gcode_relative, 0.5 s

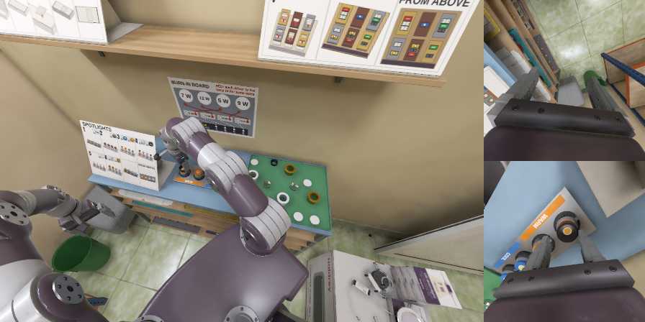R 594 -175 86, 0 0 -100, 100 6 0, 55. L 536 229 129, 0 0 -100, 0 100 0, 94. Base. Head -42 53. Camera 0 -50 816, 45 -41 -80, -67 -74 0

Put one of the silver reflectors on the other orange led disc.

T1 G91 G1 X-81.5 Y-64.4 Z4.7 A0.1 B0.2 C7.6 S54.6
